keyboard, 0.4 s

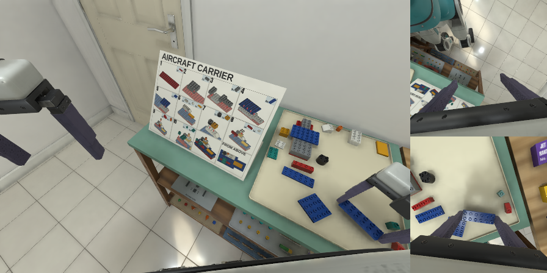R 404 451 107, 0 100 0, 47 0 -88, 95. L -274 255 169, 0 100 0, -100 0 -9, 128. Base. Camera 499, 0 77 64, 100 0 0

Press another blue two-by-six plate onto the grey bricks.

R> a18 r12 w86 q12 x11
